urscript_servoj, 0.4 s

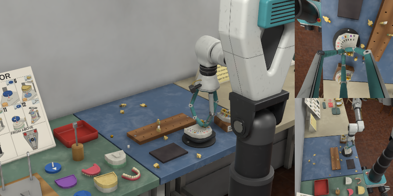R joints 66 52 -109 132 50 -76 109, 374 -165 65, 4 -3 -100, 94 -35 5, 6, tips 0 -4 198, 11 4 200, -12 5 199. Torso joints 516. Base. Camera -753 878 869, 74 -52 -42, -58 -82 -1
servoj([1.1597, 0.9032, -1.9000, 2.2992, 0.8769, -1.3213, 1.9036])
rq_move(246)
set_thumb([0.000, -0.004, 0.198])
set_index([0.011, 0.004, 0.200])
set_middle([-0.012, 0.005, 0.199])
set_torso([0.516])
set_base([0.000, 0.000, 0.0000])

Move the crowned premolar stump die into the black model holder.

servoj([1.1536, 0.9010, -1.9022, 2.2931, 0.8696, -1.3170, 1.9037])
rq_move(255)
set_thumb([0.000, -0.002, 0.198])
set_index([-0.004, 0.002, 0.195])
set_middle([0.004, 0.002, 0.194])
set_base([0.000, 0.000, -0.0001])
